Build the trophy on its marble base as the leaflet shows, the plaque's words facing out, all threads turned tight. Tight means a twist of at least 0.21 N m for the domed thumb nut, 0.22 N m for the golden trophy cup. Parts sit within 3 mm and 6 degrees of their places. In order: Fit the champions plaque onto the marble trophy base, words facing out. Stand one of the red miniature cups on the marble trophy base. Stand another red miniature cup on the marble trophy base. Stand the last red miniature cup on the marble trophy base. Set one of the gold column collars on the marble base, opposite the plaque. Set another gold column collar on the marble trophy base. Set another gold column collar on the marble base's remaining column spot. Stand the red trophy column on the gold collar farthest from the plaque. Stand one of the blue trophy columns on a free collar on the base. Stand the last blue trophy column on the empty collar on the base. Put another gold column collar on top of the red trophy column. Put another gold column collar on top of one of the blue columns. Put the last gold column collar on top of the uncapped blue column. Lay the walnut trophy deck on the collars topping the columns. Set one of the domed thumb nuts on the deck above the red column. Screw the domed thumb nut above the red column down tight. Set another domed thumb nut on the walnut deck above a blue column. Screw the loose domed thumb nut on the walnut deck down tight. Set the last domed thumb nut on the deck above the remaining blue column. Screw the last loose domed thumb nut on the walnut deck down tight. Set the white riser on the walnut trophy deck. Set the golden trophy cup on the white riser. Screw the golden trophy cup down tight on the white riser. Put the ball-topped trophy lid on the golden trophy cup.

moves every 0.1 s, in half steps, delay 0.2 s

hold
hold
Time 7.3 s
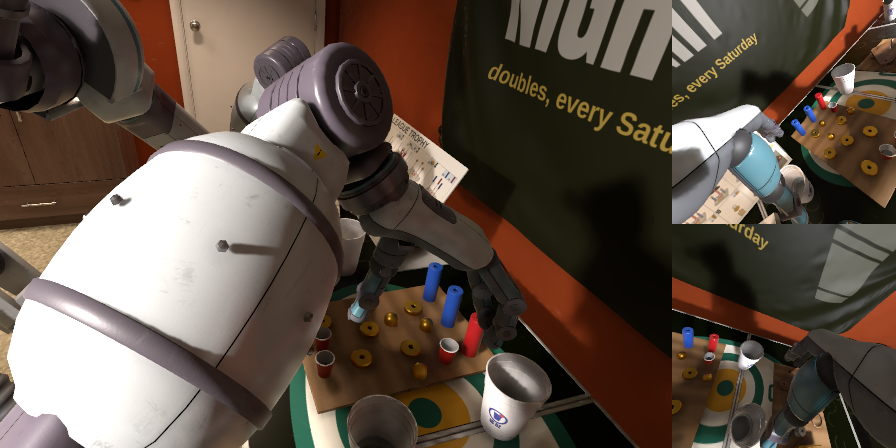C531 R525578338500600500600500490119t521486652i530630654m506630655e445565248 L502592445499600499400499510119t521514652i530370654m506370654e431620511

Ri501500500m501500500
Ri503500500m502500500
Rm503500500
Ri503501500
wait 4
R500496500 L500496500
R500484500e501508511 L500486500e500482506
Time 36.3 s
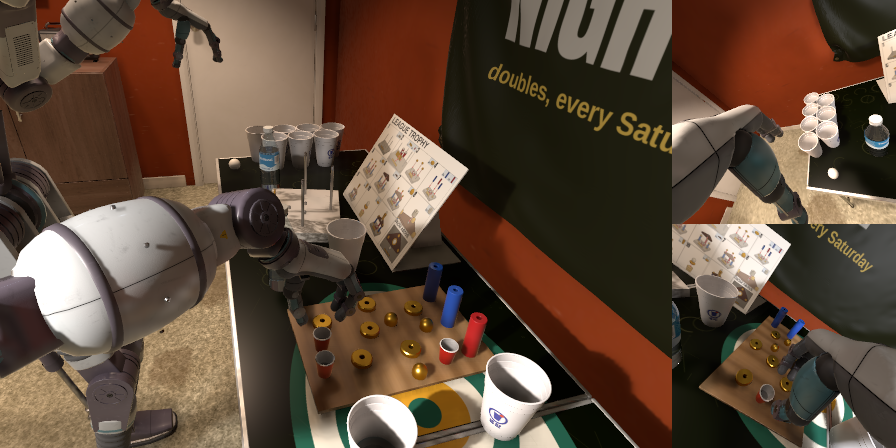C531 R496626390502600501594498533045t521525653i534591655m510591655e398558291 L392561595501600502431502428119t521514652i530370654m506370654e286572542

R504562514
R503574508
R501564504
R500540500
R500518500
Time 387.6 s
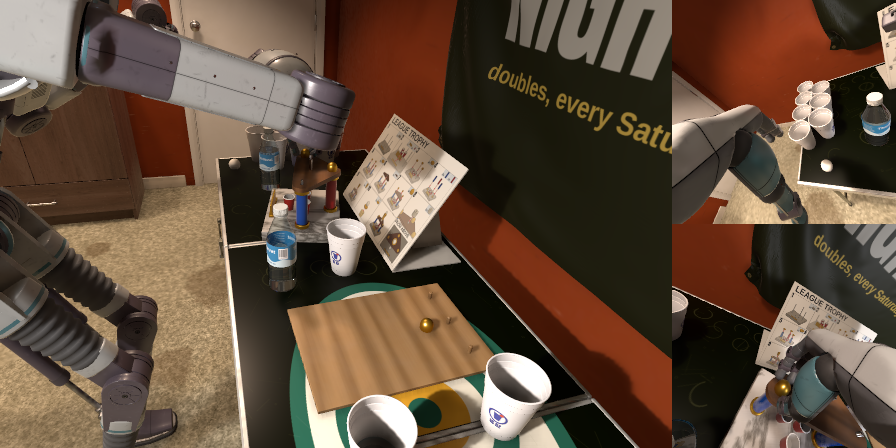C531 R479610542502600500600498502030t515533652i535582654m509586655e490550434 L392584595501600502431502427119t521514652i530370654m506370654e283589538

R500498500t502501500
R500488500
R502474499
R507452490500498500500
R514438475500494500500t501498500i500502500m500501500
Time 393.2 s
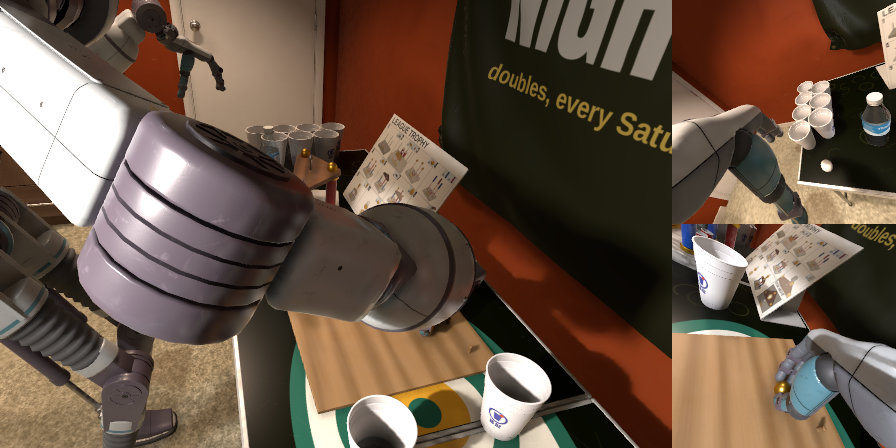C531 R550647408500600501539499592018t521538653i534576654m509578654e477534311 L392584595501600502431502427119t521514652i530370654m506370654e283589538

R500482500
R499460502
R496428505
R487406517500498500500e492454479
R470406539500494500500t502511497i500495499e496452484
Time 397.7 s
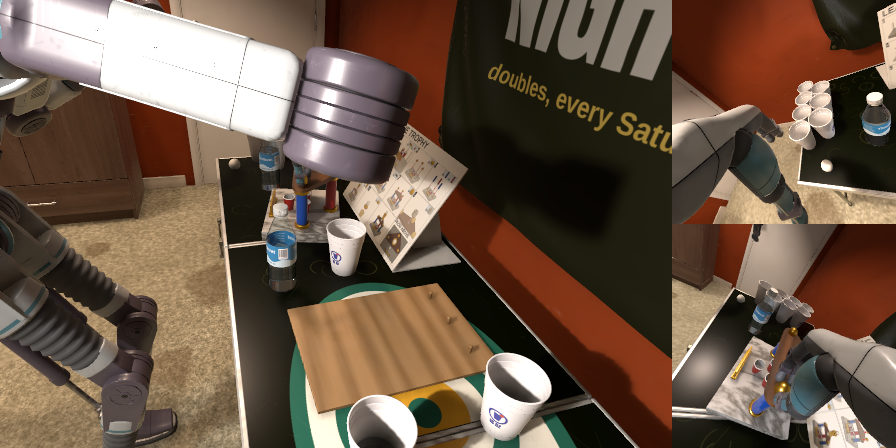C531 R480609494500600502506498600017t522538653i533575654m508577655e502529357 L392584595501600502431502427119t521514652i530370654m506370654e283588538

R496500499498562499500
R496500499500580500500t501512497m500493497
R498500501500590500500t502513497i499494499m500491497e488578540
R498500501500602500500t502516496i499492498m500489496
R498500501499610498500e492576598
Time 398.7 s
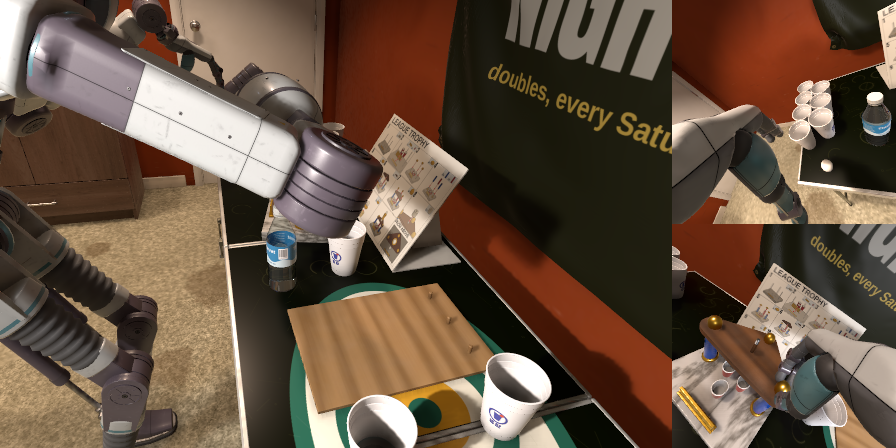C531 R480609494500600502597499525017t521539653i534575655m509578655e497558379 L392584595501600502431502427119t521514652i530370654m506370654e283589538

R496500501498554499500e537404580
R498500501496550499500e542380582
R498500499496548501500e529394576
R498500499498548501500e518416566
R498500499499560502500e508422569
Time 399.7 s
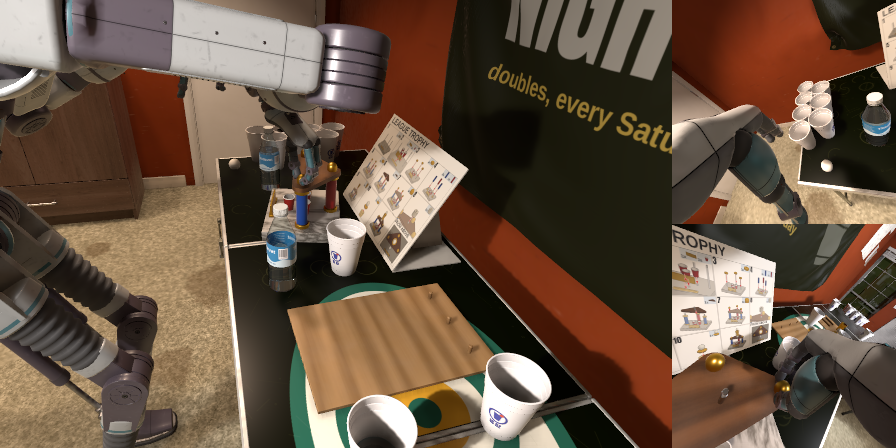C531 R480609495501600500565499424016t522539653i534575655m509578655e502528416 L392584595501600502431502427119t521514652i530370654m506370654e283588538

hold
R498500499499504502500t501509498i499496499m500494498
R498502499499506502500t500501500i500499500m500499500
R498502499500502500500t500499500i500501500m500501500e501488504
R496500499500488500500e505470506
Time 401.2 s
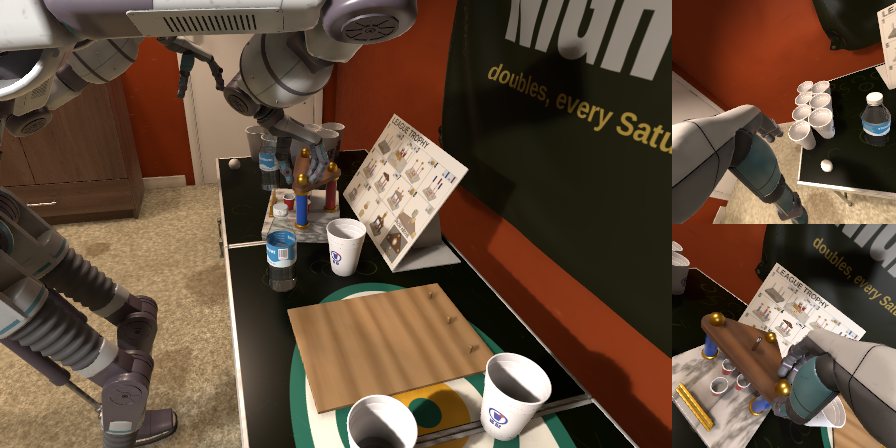C531 R480609494502600500591498542034t521531653i534586654m509586655e507499397 L392584595501600502431502427119t521514652i530370654m506370654e283589538

R502498499503398503500
R502498499501402502500e485434495
R502496501501418502500e487436517
R504498501503454503500
R504496501
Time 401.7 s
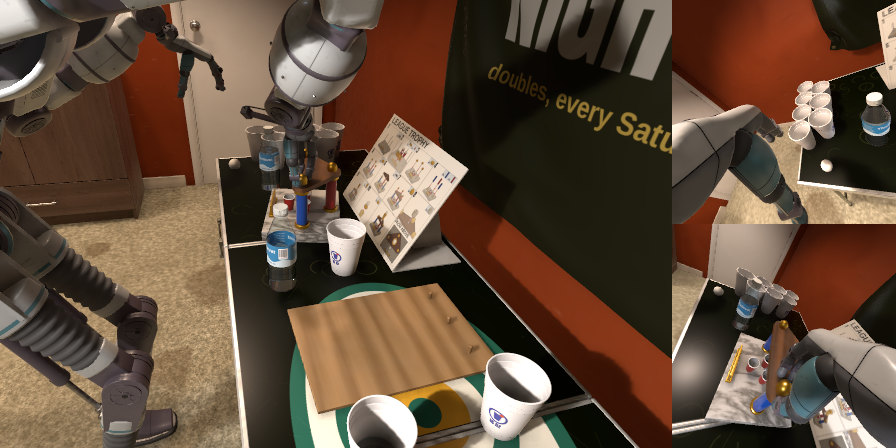C531 R480609494501600500519500598033t521531653i534585654m509585655e504481384 L392584594501600502431502427119t521514652i530370654m506370654e283589538

R502500499500498500500
R500498500
hold
hold
hold
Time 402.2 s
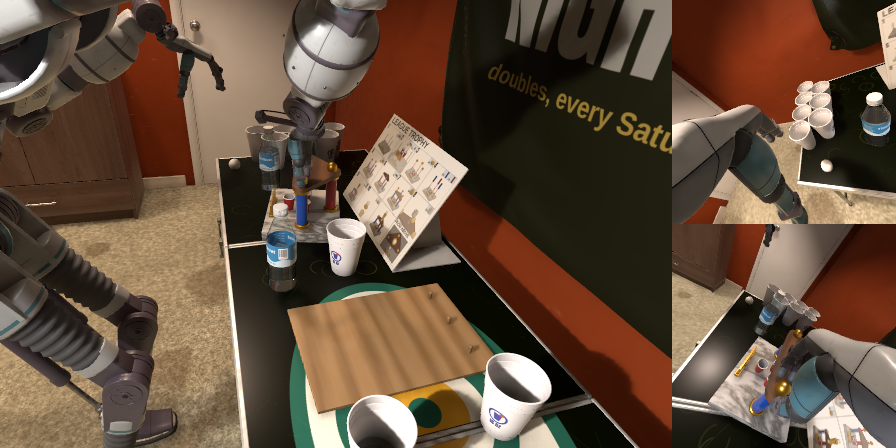C531 R480609494500600501498499600033t521531653i534585654m509585655e503476387 L392584594501600502431502427119t521514652i530370654m506370654e283589539

hold
R500500500
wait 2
R501500502500496500500t500502500i500498500m500497500
R505500504500494500500t500506500i500495500m500493500
R505500504500498500500t500509500i500492500m500490500
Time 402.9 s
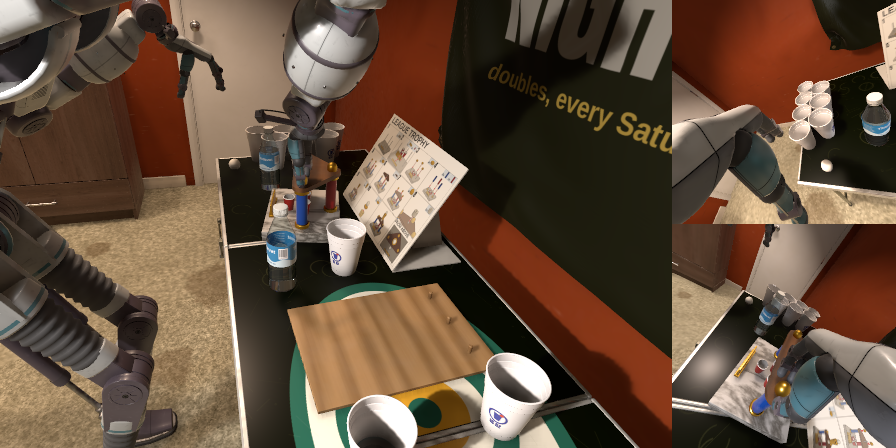C531 R480609494500600501498499600033t521531653i534585654m509585655e503476387 L392584595501600502431502427119t521514652i530370654m506370654e283589539

R501500502499510502500t500510500i500490500m500495500
R498502501500538500500t500499500i500496500m500495500e515562457
R498502501500568500500i500496500m500499499e522604434
R500502500502586501500t502509497i500500499m500496498e519618449
R500500500502592499500t502516496i499496498m500493497
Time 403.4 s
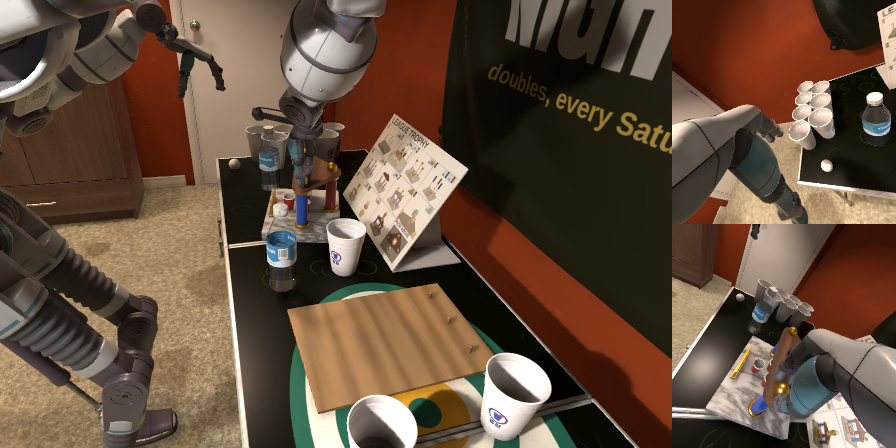C531 R480609495500600501514499599021t521535654i534576655m509577655e504479385 L392584595501600502431502428119t521514652i530370654m506370654e283589539

R498502501501596498500t502520495i499494498m499491497e512586529
R497500503501602498500i498493498
R498500506499608498500e503568593
R498500506499612498500e497566608
R500502506499614498500i499493498e491566612
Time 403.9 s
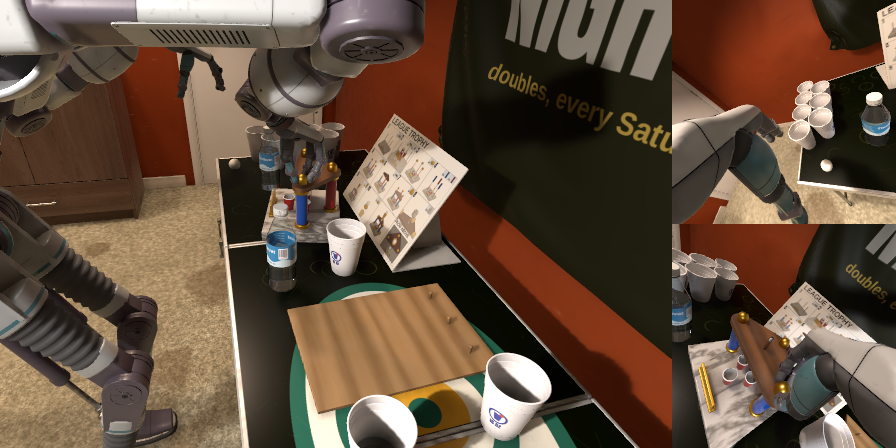C531 R480609494500600502584499554016t521538653i533575654m508575654e507504384 L392584594501600502431502427119t521514652i530370654m506370654e283589538

R499502504498616499500e484562608
R501500504496618499500e482566595
R500502506496618499500e480544588
R501502504496614499500t503514496i499494498m500493497e482506582
R498500506498582499500t501506499i500498499m500497499
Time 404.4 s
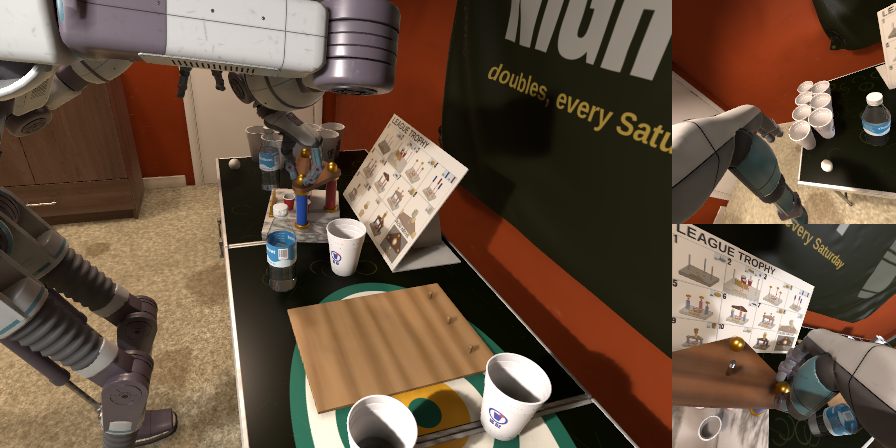C531 R480609495500600500589500455016t520538653i533575654m508575655e505521408 L392584595501600502431502427119t521514652i530370654m506370654e283589538

R498500506498540499500t500499500i500501500m500499500e492538514
Rm500499500
R501502502500494500500t500498500i499500500m500499499e499500502
R499502502500456500500t501498500m500500499e506458495
R499500502500414500500t501497500i500502500m500501499
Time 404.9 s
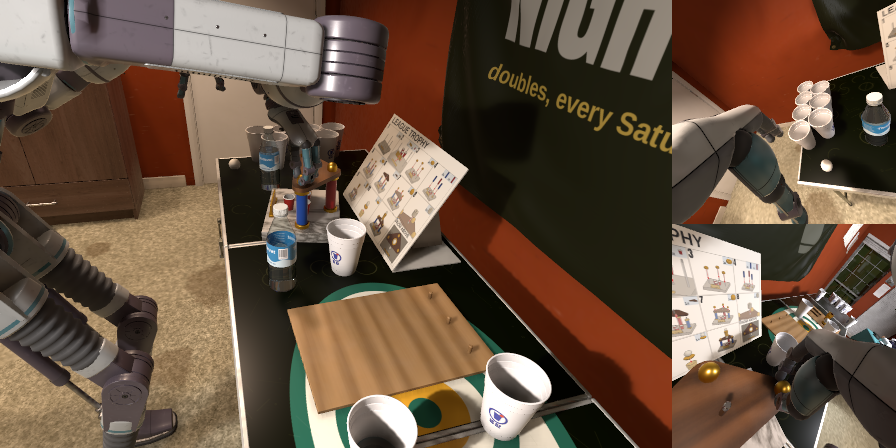C531 R481609495501600499559499419019t520537653i534577654m508578655e502527418 L392584594501600502431502427119t521514652i530370654m506370654e283589538

R498500499501392498500t501494500i500506500m500506500e516422459
R499500498501386498500i500508500m501507499e517418444
R499498498502384501500i500506500m501507499e514420427
R501498498501384502500m501503500e511426407
R499498496501386502500m501500500e508432396
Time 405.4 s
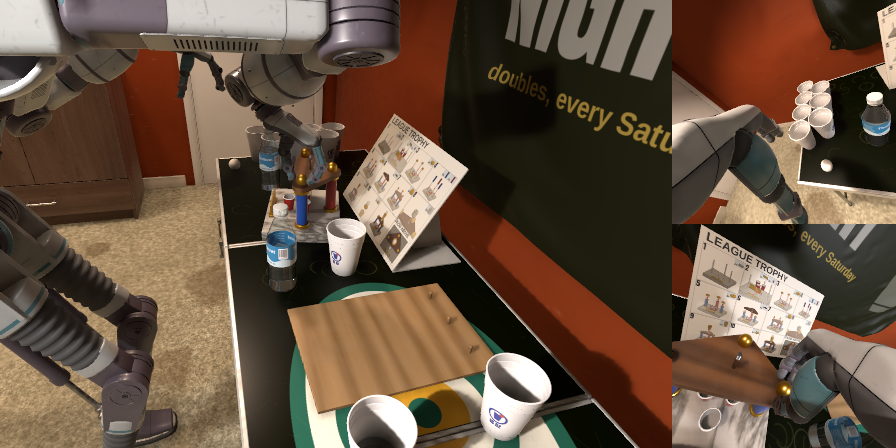C531 R480609495502600499599498488032t521532653i533583654m508584654e505511411 L392584595501600502431502427119t521514652i530370654m506370654e283589538

R499498496502386501500e503438394
R501498496504390501500t501500500e496444403
R503496497503396503500m500499500e491436424
R503500497501400504500
R502500499501402504500e484430489
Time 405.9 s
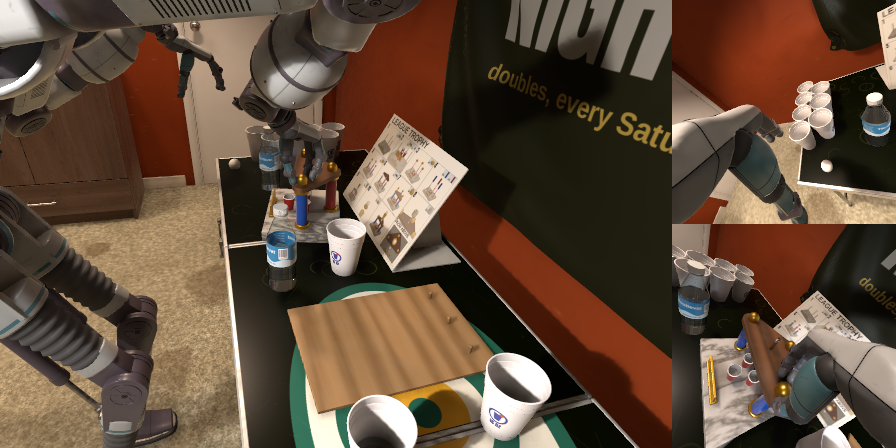C531 R480609495502600500562498579034t521531653i533585654m509586654e506493389 L392583595501600502431502427119t521514652i530370654m506370654e283588538

R504496501501414502500e485432516 Le502500501
R506496502503448503500
hold
hold
hold
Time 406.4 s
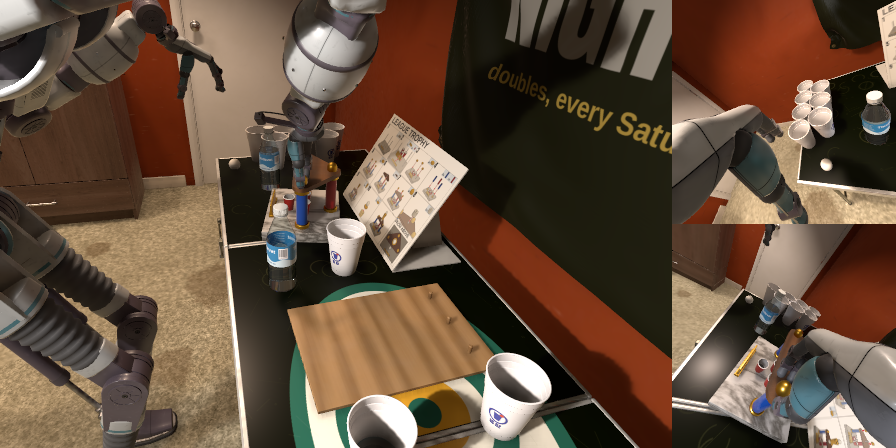C531 R480609494501600501497499600033t522531653i533585654m509585654e503477387 L392584595501600502431502427119t521514652i530370654m506370654e283589538

hold
Rt500499500
R500500500500496500500t500503500i500497500m500497500
R501500498500494500500t500506500i500493500m500493500
R501500498500498500500t500510500i500490500m500490500
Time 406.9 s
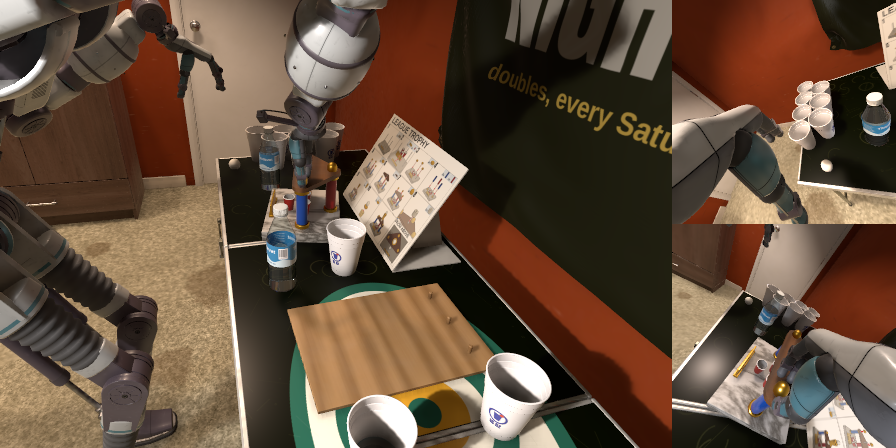C531 R480609494500600502498498600033t521531653i533585654m509585654e503476387 L392584595501600502431502427119t521514652i530370654m506370654e283589538

R500502500500510500500t500501500i500499500m499500500
R499502502500540500500t500503499i500500499m500500499e516562455
R498502501500568500500t501510497i499498498m499498498
R498500499500584500500t502517495i499493498m500493497e519612451
R502494501501592498500e512598489
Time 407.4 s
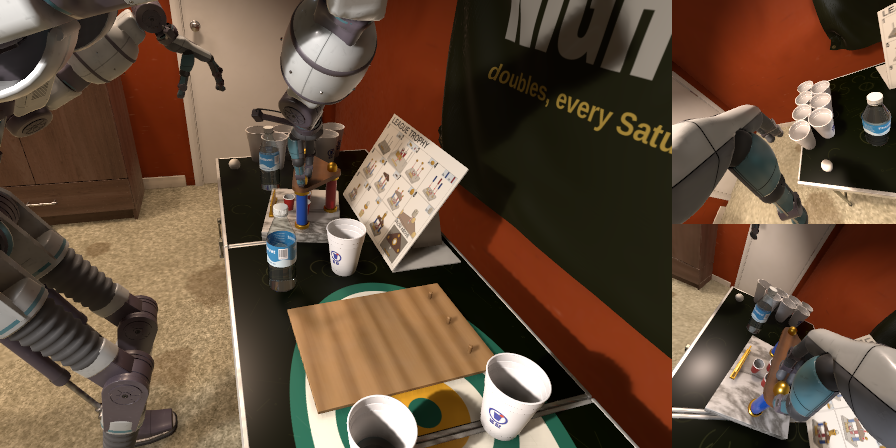C531 R480609494500600501514499599023t521535653i533579654m509579654e504480384 L392584595501600502431502427119t521514652i530370654m506370654e283589538

R501498504501596498500i499494499m500493498e510582530
R498500506501602498500t501513497e508574565
R500500506501608498500e504568591
R501500504499612498500i499494498e498568604
R501500504499614498500e493568607
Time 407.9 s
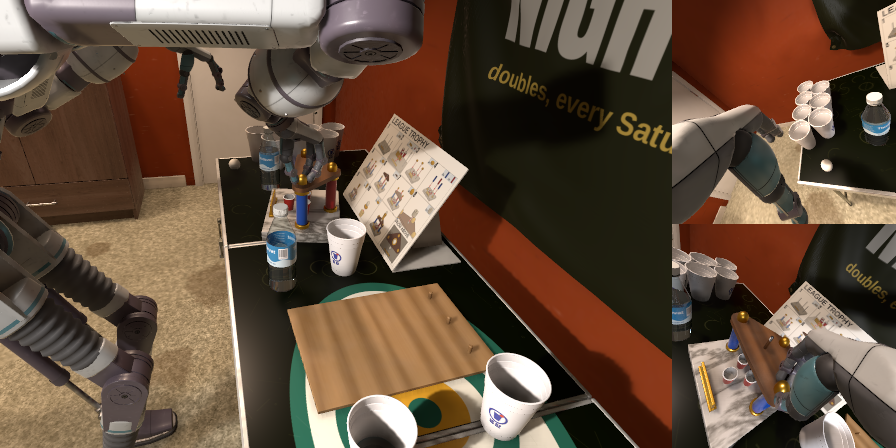C531 R480609494500600501584499554017t521539652i533577654m509576653e507504384 L392584594501600502431502427119t521514652i530370654m506370654e283589538

R501500504497616497500e486558609
R501500504496616499500e481564597
R501502504496616499500e480544586
R501502502498614499500t502512497i499496499m500496499e481494584
R501500504498582499500t501505499i500498500m500498500
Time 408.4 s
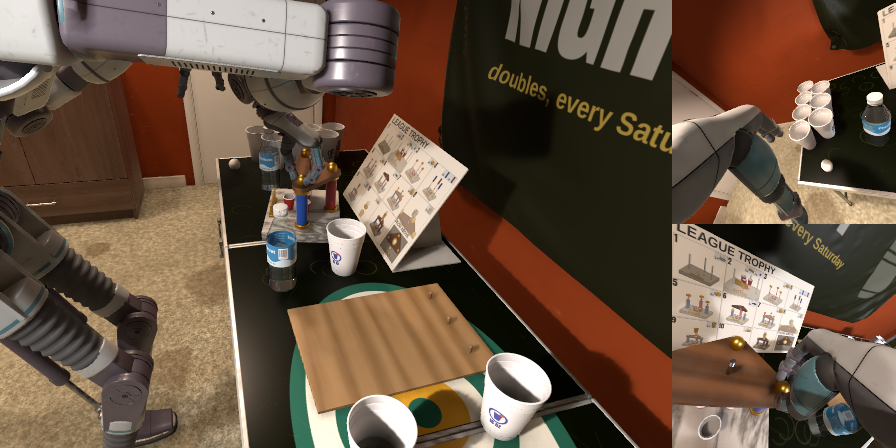C531 R480609494500600500589500455017t521539652i533576654m509576653e505521408 L392584595501600502431502427119t521514652i530370654m506370654e283589538

R501500504498540499500t500499500i499500500m500500501e492536514
R502500501498510499500i500500499m500500499
R502502501498494499500t501498500i500500499m500500499
R499500502500458500500t500499500i500501500m500501499e506460495
R498502501500416500500t501498500i500503501m500502500
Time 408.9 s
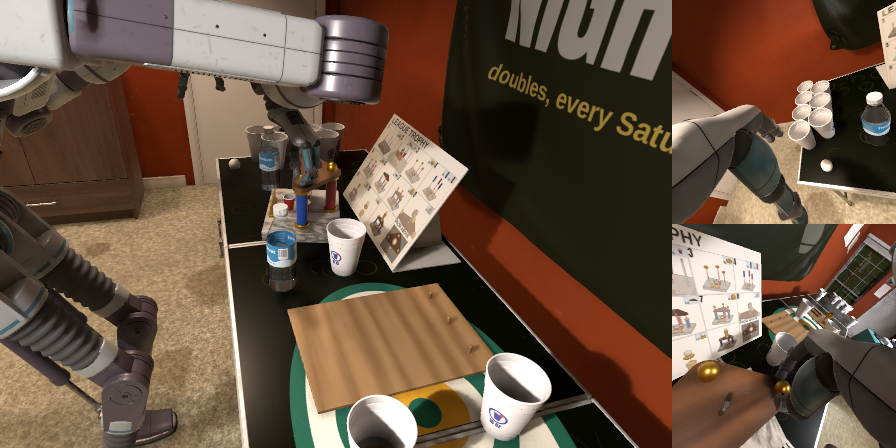C531 R481609495501600499559499419020t520537653i533577653m509578654e502527417 L392584594501600502431502427119t521514652i530370654m506370654e283589538

R500498500501390498500t500496500i500504500m500504500e516416459
R499500498500384500500i500503500e517416443
R499498496502384501500m500503500e514418425
R499498496502386501500t501498500i500502500e513426408
R501496496502386501500i500503501m500501501e508432398
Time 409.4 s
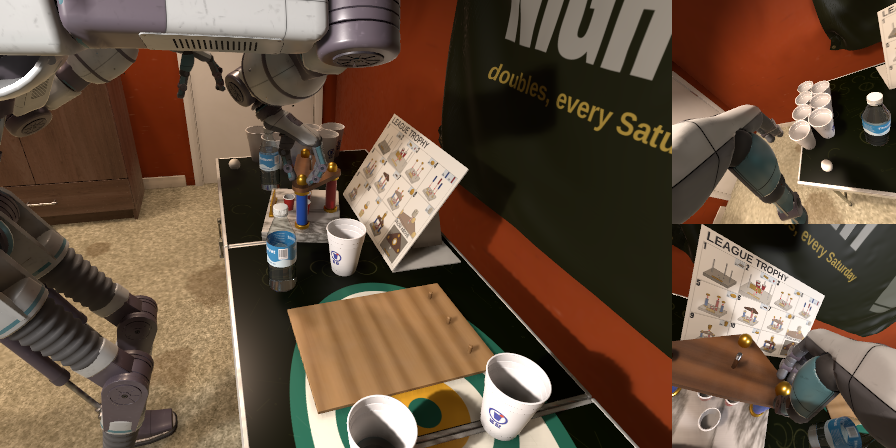C531 R480609495502600499599498488028t520533653i533581654m509582653e505511411 L392584595501600502431502427119t521514652i530370654m506370654e283589538

R499500496501384502500m500501501e503436392
R501498496503388503500e496436403
R501498496503396503500m500501500
R502496499503400503500e486430456
R502500499501402504500e484430489
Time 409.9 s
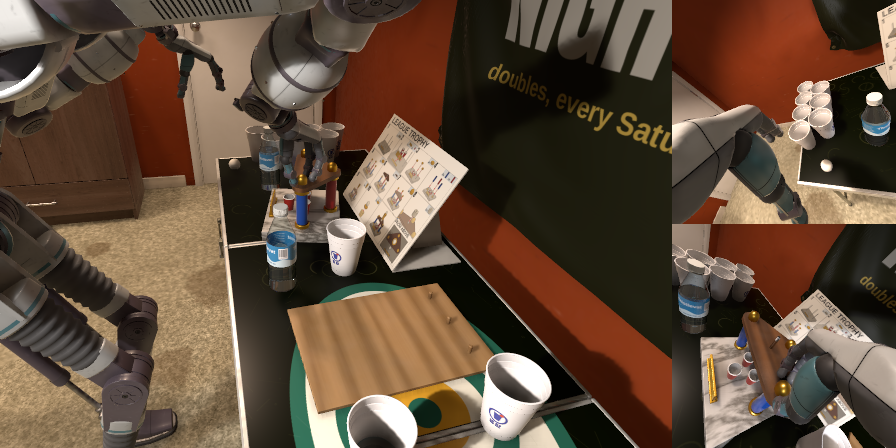C531 R480609494502600500562499579032t521532653i533584655m509584654e506493389 L392584594501600502431502427119t521514652i530370654m506370654e283589538

R504498501501412502500e485430516
R502502501501448502500
R504498501501482502500
R502498501
hold
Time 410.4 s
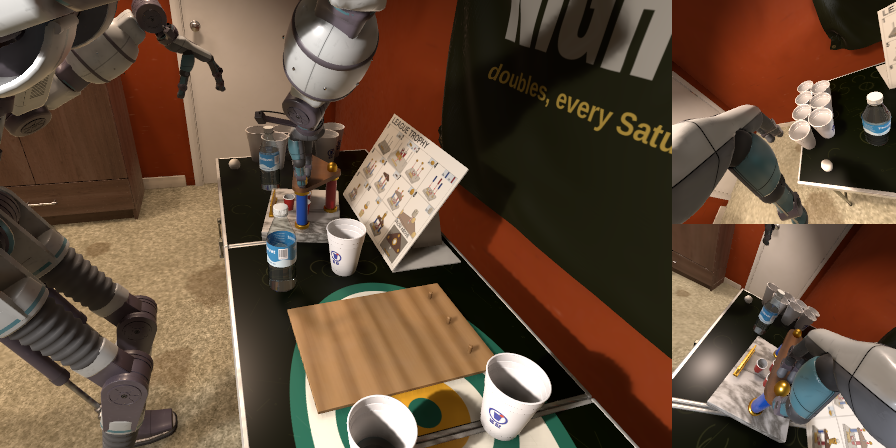C531 R480609494501600501498499600032t521532653i533584655m509585654e503477387 L392584595501600502431502427119t521514652i530370654m506370654e283588538

hold
Rt500499501
R499500502500496500500t500502501i500496500m500497500
R499500502500494500500t500506500i500493500m500493500
R500500500500498500500t500510500i500490500m500490500
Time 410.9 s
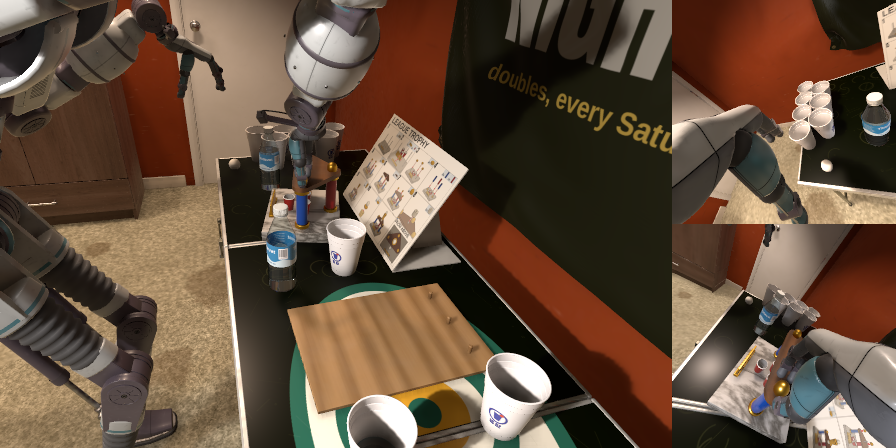C531 R480609494500600501498499600033t521531653i533584655m509585654e503476388 L392584595501600502431502427119t521514652i530370654m506370654e283588538

R498500499499510502500t500505500i500495500m500495500
R498502501499540502500t500499500i500495500m500495500e516564453
R498502501500568500500t501504499i500498499m500498499e522606434
R499502498501584498500t502512497i500496498m500496498e520618448
R502492501501592498500t502518495i499494497m500492496e512598487
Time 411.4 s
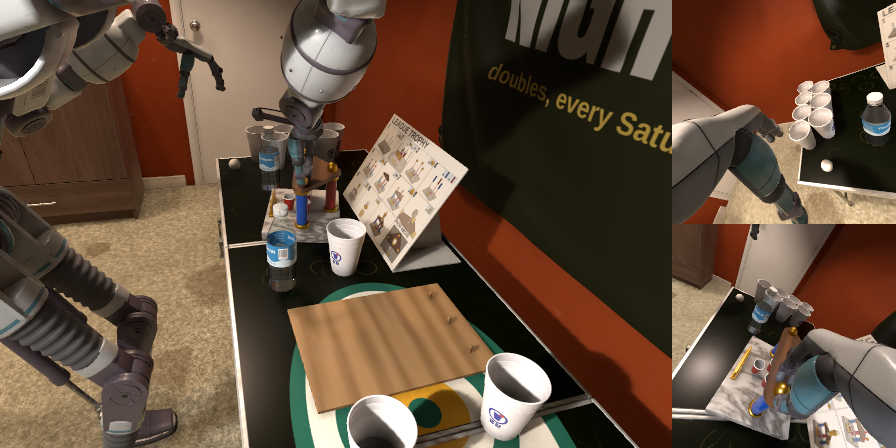C531 R480609494499600501514499599020t521535654i533575655m509576655e504479385 L392584595501600501431502428119t521514652i530370654m506370654e283589538

R498502501501596498500t502519494i498492497e510592528
R499500504501602498500i498490497m499492497e508572563
R499500504501608498500t501517495e502570590
R499500504499612498500e498570604
R499500504499614498500e490570610
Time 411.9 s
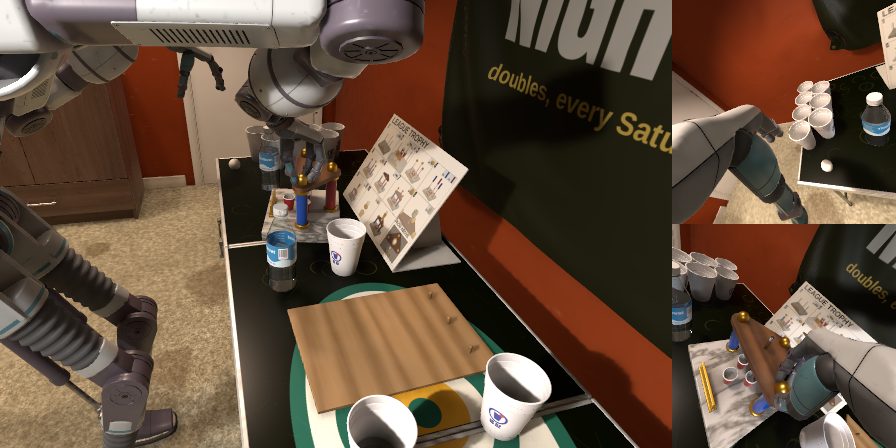C531 R480609494500600501584499554017t521538653i534575654m509576654e507504384 L392584594501600502431502427119t521514652i530370654m506370654e283589538

R499500504498616499500e484562608
R499500504496618499500e481564597
R499500504496616499500e480544588
R499500504496612499500t502515496i499493498m500494498e482506582
R499500504496582499500t500506499i499497499m500497499
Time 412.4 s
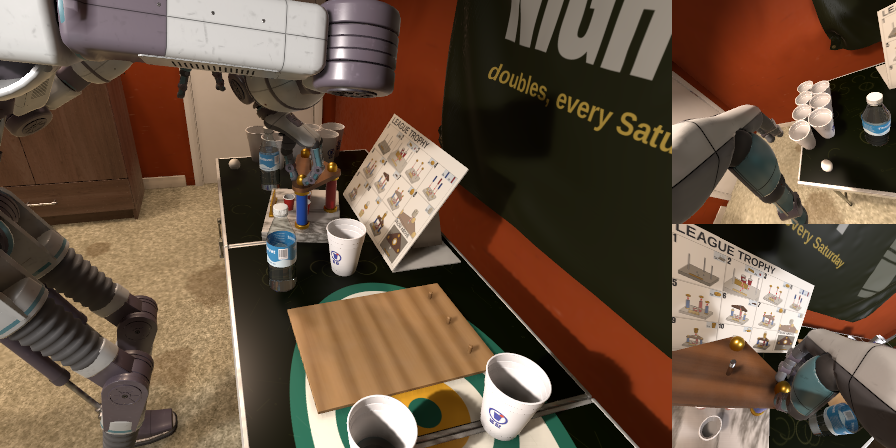C531 R480609495500600501589500455016t521538653i534575654m508576654e505521408 L392584595501600502431502427119t521514652i530370654m506370654e283589538

R499498504498542499500t500499500i499500500m500499500e492534514
R499500502500510500500i500501500m500500499
R500500500500494500500t500498500e499496502
R498500501500458500500t500499500i500500499m500500499e507456498
R497500503500416500500t500498500i500502500m500502500
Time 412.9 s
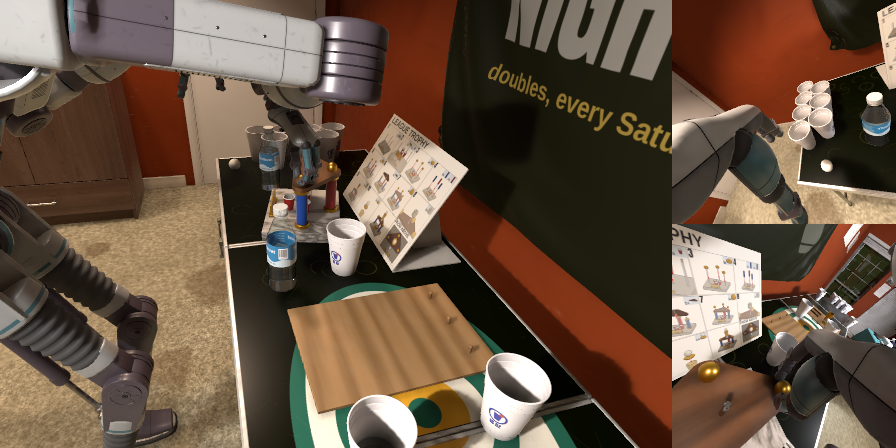C531 R481609495501600499559499419020t520536653i534577655m508577654e502527417 L392584594501600502431502427119t521514652i530370654m506370654e283589538

R498500499500390500500t500494500i500508500m500506500e517420457
R499498498500384500500t501495500i499509500m501507500
R499498498502384501500t501497500i499506500m501507500e514420425
R499500496502386501500i500502500m501503500e513424408
R501498496502386501500m500500501e508430398
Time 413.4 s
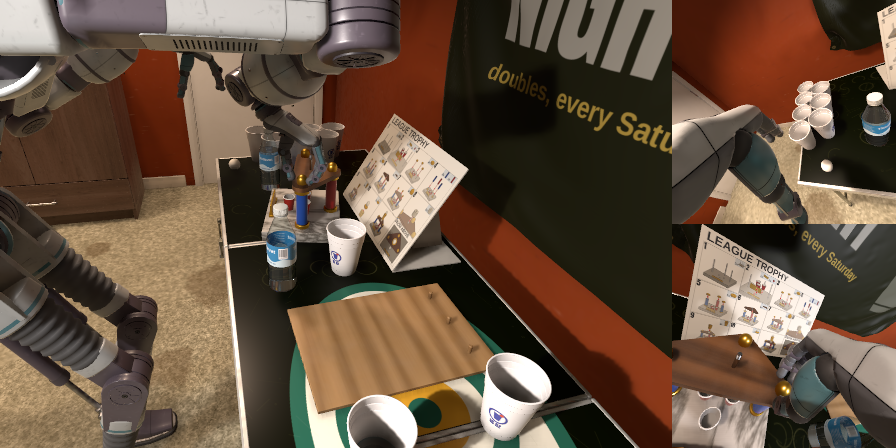C531 R480609495501600499599498488032t521531653i534585654m508584654e505511411 L392584595501600502431502427119t521514652i530370654m506370654e283589538

R501498496502386501500e503438394
R501498496503390503500e496442403
R501500496503396503500e491440426
R504498499503400503500
R504500499501402504500e486432492
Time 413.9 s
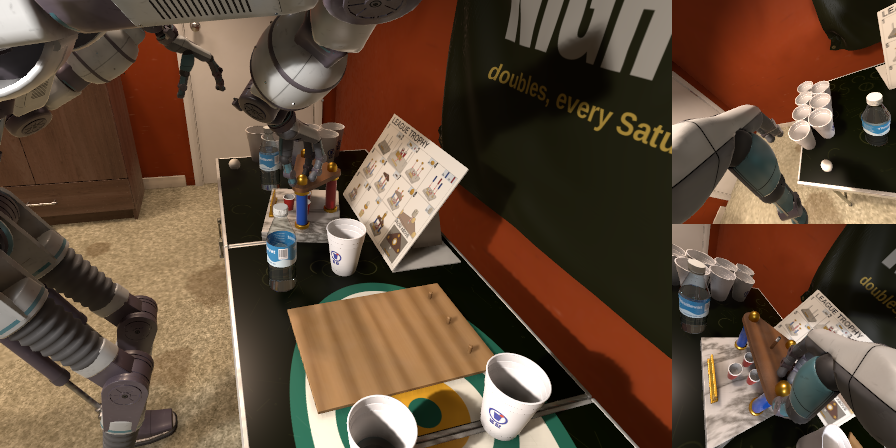C531 R480609494502600500562499579034t521531653i534585654m509585655e506493389 L392584594501600502431502427119t521514652i530370654m506370654e283589538

R504500499501414504500e485434516 Le499502502
R504498501501448504500
hold
hold
hold
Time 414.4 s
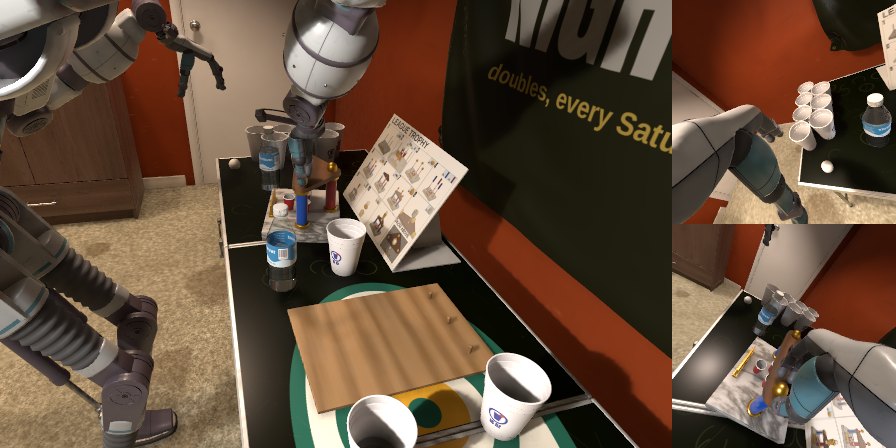C531 R480608494501600501497499600034t521531653i534585654m509585655e503476387 L392583595501600502431502428119t521514652i530370654m506370654e283589538

hold
R501500502500500500500i500501500m501499499
R503500503500496500500t500504500i500497500m501496499
R505500504500494500500t500507500i500494500m500492500
R503500503500500500500t500510500i500490500m500490500
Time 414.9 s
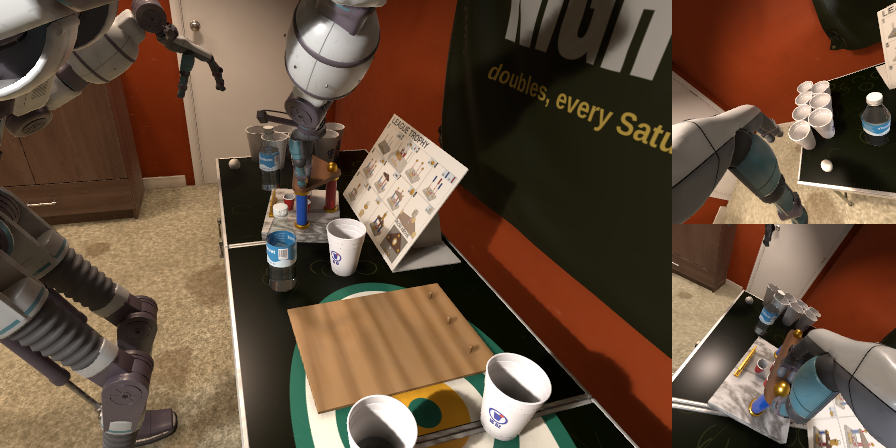C531 R480609494500600501498499600033t521531653i534585654m509585654e503475388 L392584595501600502431502427119t521514652i530370654m506370654e283589538

R502500501500510500500t500501500i500499500m500501500
R498500499500538500500t501504499m500502499
R498502501500568500500t501509497i499501499m500501498e523606430
R498502499502586501500t502517495i499495498m499495498e520618448
R499498504502592499500
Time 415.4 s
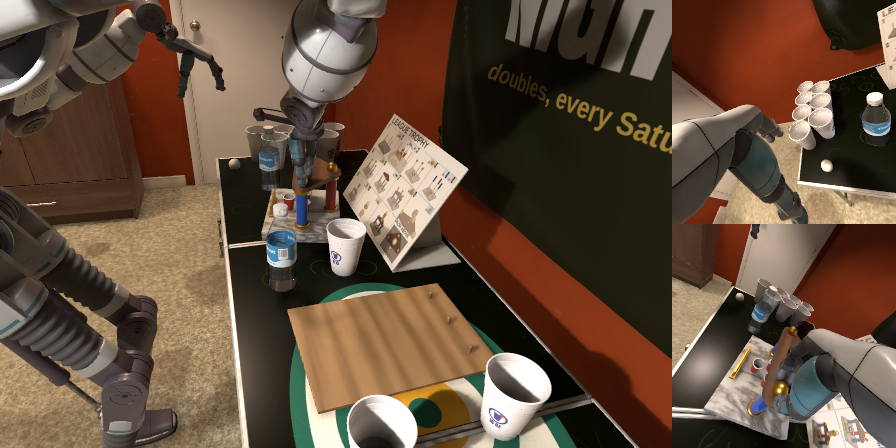C531 R481609495500600500514500599025t520534653i534581654m509580654e504479386 L392584595501600502431502427119t521514652i530370654m506370654e283589538

R498498508501596498500t503516496i499494499m500494499e510590528
R500496508501602498500t504516496m500496499e505574566
R499498510499608496500e505562593
R502498509499612498500e497570608
R501498511499616498500t506517495e492568610
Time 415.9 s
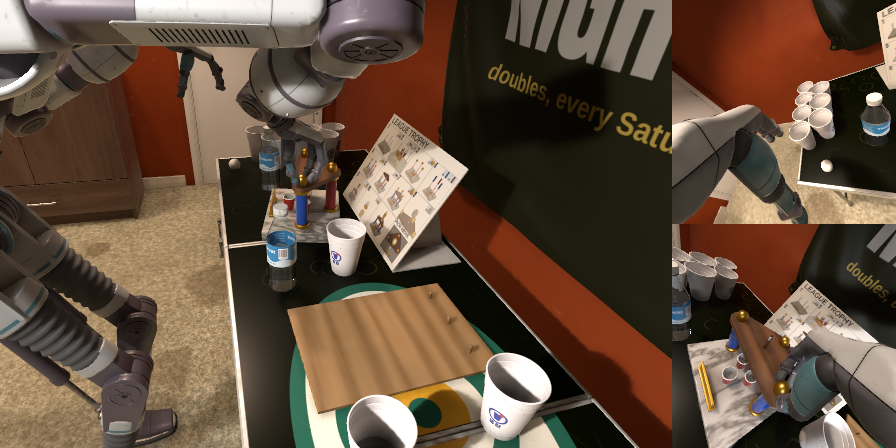C531 R481609494500600501584500554018t518537653i533577653m509575652e507504384 L392583594501600502431502427119t521514652i530370654m506370654e283589538

R501498511499616498500i500497499e486558611
R503498509497616497500t506516496e481562599
R504498507496616499500t505516496i500495499m500494498e480542588
R504500507496614499500t504514497i500496499m500494498e480492586
R504498507499582498500t502505499i500498500m500497499
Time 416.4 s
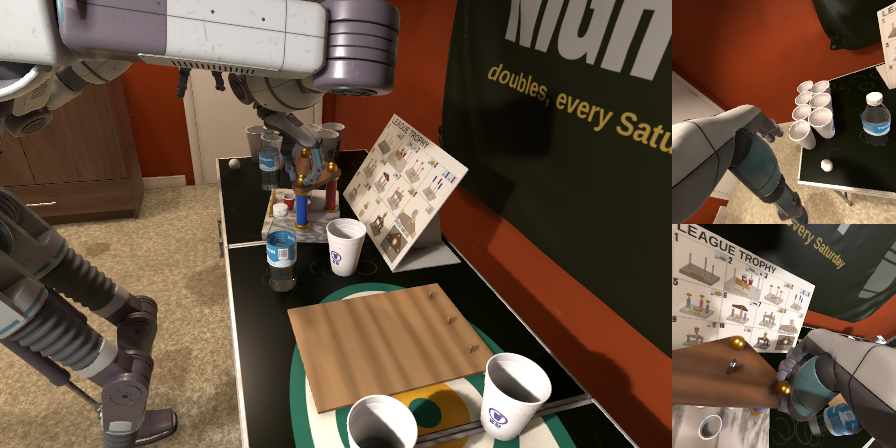C531 R480609495500600500589500455017t518539652i533576653m509577653e505521408 L392584595501600502431502427119t521514652i530370654m506370654e283589538

R504498507499542498500t500499500i499500500m500499500e491532516
R503500503498512499500t500498500i499501500m500499499
R504500501500494500500t500497500i499501500e500502500
R501500502500456500500i500502500m500500499e506462495
R499500502500414500500t501497500i500503500m500501499e513434479
